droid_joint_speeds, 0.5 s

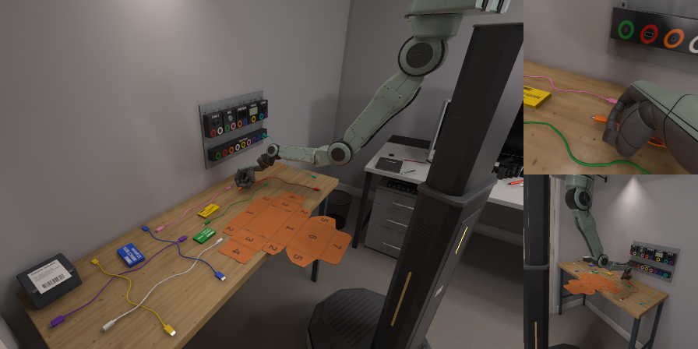R joints -18 24 59 30 -47 -6, 662 320 21, -15 42 -90, 94 33 0, 0, tips 24 49 127, 25 62 130, 8 52 83, -13 48 74. Torso joints 763. Base. Camera -363 879 689, 74 -50 -45, -56 -83 0

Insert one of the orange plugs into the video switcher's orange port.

[-0.11, -0.35, 0.96, -0.47, -0.38, 0.82, 1.00, 0.000, 0.006, -0.005, 0.001, -0.005, -0.005, 0.000, 0.000, -0.008, 0.000, 0.004, -0.011, 0.000, 0.000, 0.000, 0.000]
